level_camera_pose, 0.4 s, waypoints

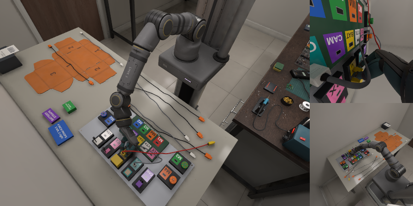R -86 657 210, -38 73 -57, 81 -3 -58, 8, tips 13 23 105, 13 49 107, 6 38 53. Base. Camera 696, 4 82 58, 100 -5 0
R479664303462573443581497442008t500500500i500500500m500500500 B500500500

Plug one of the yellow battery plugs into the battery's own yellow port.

R479660303464575444580494440000t501518495i503481493
